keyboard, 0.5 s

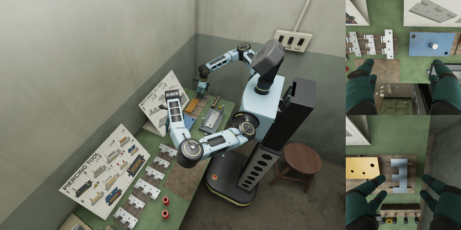R 174 946 1051, 1 100 0, 50 -1 87, 69, tips 19 -42 127, 19 44 129, -19 43 129, -19 -43 129. L -46 781 608, 0 100 0, 49 0 87, 112, tips 19 66 131, 19 -66 131, -19 -66 131, -19 66 131. Base. Camera 1002, -6 75 66, 100 8 0

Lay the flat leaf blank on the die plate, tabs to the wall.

R> f7 x37 thumb 0 13 -11 index 0 -16 -14 middle 0 -16 -14 ring 0 13 -11
